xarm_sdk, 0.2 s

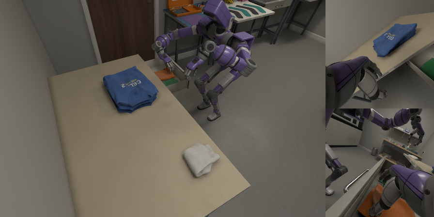R 517 -132 725, -20 20 -96, -8 97 21, 84, tips 15 -3 125, 21 96 125, 4 96 126, -13 96 121. L 604 267 933, 0 0 -100, -100 0 0, 42, tips 15 -18 124, 21 -75 126, 4 -76 125, -13 -76 122. Base. Camera 1276 1069 1697, -34 -59 -73, -87 48 2
right.set_servo_cartesian([517.1, -132.2, 724.6, 167.4, -10.2, -173.0])
right.set_gripper_position(740)
right.move_thumb(14.6, -2.6, 124.7)
right.move_index(21.2, 95.9, 125.3)
right.move_middle(3.9, 96.1, 125.6)
right.move_ring(-12.8, 95.9, 121.5)
left.set_servo_cartesian([603.9, 266.7, 932.7, -179.8, 0.0, -89.9])
left.set_gripper_position(371)
left.move_thumb(15.1, -18.4, 124.3)
left.move_index(20.8, -74.9, 125.6)
left.move_middle(3.8, -75.7, 125.4)
left.move_ring(-12.7, -76.3, 121.7)
base.move(0.0, 0.0, 0.0)

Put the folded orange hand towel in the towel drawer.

right.set_servo_cartesian([521.3, -144.7, 727.3, 171.3, -9.3, -169.7])
right.set_gripper_position(742)
right.move_thumb(14.5, -2.5, 124.8)
right.move_index(21.2, 96.0, 125.2)
right.move_middle(3.9, 96.4, 125.5)
right.move_ring(-12.7, 96.1, 121.5)
left.set_servo_cartesian([604.0, 266.7, 932.6, -179.8, 0.0, -89.9])
left.set_gripper_position(372)
left.move_thumb(15.3, -18.3, 124.3)
left.move_index(20.7, -75.0, 125.6)
left.move_middle(3.9, -75.8, 125.3)
left.move_ring(-12.8, -76.8, 121.7)
base.move(0.0, -0.1, 0.0)
